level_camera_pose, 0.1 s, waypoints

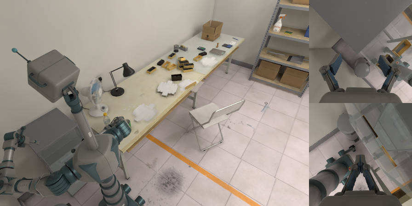R -610 1299 790, -43 89 -14, -32 -1 95, 0. L -989 1154 857, -4 91 41, 100 0 9, 96. Base. Camera 2148, -2 66 75, 100 3 0
R348825447457589486468499595000 L253788464496591541600500509096 B500500500

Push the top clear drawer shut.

R346825448457589485467500594000 B500501500
